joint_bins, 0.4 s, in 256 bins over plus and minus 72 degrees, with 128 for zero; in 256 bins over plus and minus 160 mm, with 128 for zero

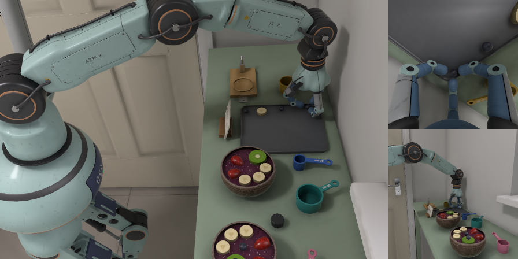R joints -9 60 47 -1 64 -91, 662 105 870, 1 0 -100, -18 98 0, 23, tips 0 -21 132, 17 9 131, -17 9 131. Torso joints 281. Camera 389 -707 1641, -4 71 -70, 99 -5 -11

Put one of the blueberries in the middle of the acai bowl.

128 128 129 128 127 128 32 128 129 129 128 128 130 128 128 130 128
